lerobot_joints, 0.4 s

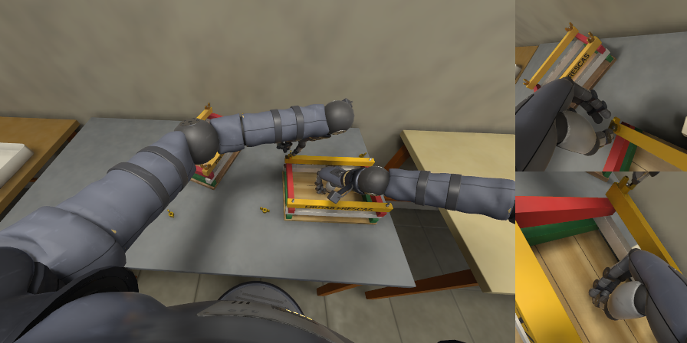R joints 81 47 -116 106 41 -30 50, 505 -142 28, 1 1 -100, 78 62 1, 0, tips 14 43 123, 23 49 125, 6 50 125, -10 43 56, -22 42 51. L joints 73 -2 -81 71 40 -115 121, 566 -13 146, -1 0 -100, -53 -85 0, 14, tips 15 -32 125, 23 -61 126, 6 -61 126, -10 -40 66, -22 -39 60. Torso joints 743. Base. Camera 117 14 625, 58 11 -81, 18 -98 0
{"right_j1.pos": 80.8, "right_j2.pos": 47.1, "right_j3.pos": -116.1, "right_j4.pos": 106.1, "right_j5.pos": 40.8, "right_j6.pos": -30.3, "right_j7.pos": 50.2, "right_grip.pos": 0, "right_thumb_x.pos": 13.7, "right_thumb_y.pos": 43.2, "right_thumb_z.pos": 123.4, "right_index_x.pos": 23.3, "right_index_y.pos": 48.8, "right_index_z.pos": 124.6, "right_middle_x.pos": 5.9, "right_middle_y.pos": 49.7, "right_middle_z.pos": 124.8, "right_ring_x.pos": -10.0, "right_ring_y.pos": 43.1, "right_ring_z.pos": 56.0, "right_little_x.pos": -22.2, "right_little_y.pos": 41.7, "right_little_z.pos": 50.9, "left_j1.pos": 72.7, "left_j2.pos": -2.2, "left_j3.pos": -80.8, "left_j4.pos": 70.9, "left_j5.pos": 39.8, "left_j6.pos": -115.5, "left_j7.pos": 121.1, "left_grip.pos": 14, "left_thumb_x.pos": 15.1, "left_thumb_y.pos": -32.4, "left_thumb_z.pos": 124.6, "left_index_x.pos": 23.3, "left_index_y.pos": -61.1, "left_index_z.pos": 125.7, "left_middle_x.pos": 6.5, "left_middle_y.pos": -61.4, "left_middle_z.pos": 125.5, "left_ring_x.pos": -9.7, "left_ring_y.pos": -40.3, "left_ring_z.pos": 66.1, "left_little_x.pos": -21.6, "left_little_y.pos": -39.1, "left_little_z.pos": 59.6, "t1.pos": 742.5, "forward.pos": 0.0, "left.pos": 0.0, "turn_left.pos": 0.0}

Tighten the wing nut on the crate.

{"right_j1.pos": 78.9, "right_j2.pos": 46.4, "right_j3.pos": -116.2, "right_j4.pos": 104.1, "right_j5.pos": 39.7, "right_j6.pos": -29.3, "right_j7.pos": 50.6, "right_grip.pos": 0, "right_thumb_x.pos": 16.5, "right_thumb_y.pos": 55.6, "right_thumb_z.pos": 119.0, "right_index_x.pos": 21.6, "right_index_y.pos": 43.4, "right_index_z.pos": 122.3, "right_middle_x.pos": 5.5, "right_middle_y.pos": 44.5, "right_middle_z.pos": 122.1, "right_ring_x.pos": -9.8, "right_ring_y.pos": 42.5, "right_ring_z.pos": 56.0, "right_little_x.pos": -21.7, "right_little_y.pos": 41.7, "right_little_z.pos": 51.5, "left_j1.pos": 75.2, "left_j2.pos": -2.2, "left_j3.pos": -87.5, "left_j4.pos": 69.3, "left_j5.pos": 45.7, "left_j6.pos": -110.5, "left_j7.pos": 124.1, "left_grip.pos": 15, "left_thumb_x.pos": 15.2, "left_thumb_y.pos": -32.2, "left_thumb_z.pos": 124.6, "left_index_x.pos": 23.3, "left_index_y.pos": -61.3, "left_index_z.pos": 125.7, "left_middle_x.pos": 6.5, "left_middle_y.pos": -61.5, "left_middle_z.pos": 125.6, "left_ring_x.pos": -9.8, "left_ring_y.pos": -40.3, "left_ring_z.pos": 66.2, "left_little_x.pos": -21.4, "left_little_y.pos": -39.2, "left_little_z.pos": 60.1, "t1.pos": 741.0, "forward.pos": 0.0, "left.pos": 0.0, "turn_left.pos": 0.0}
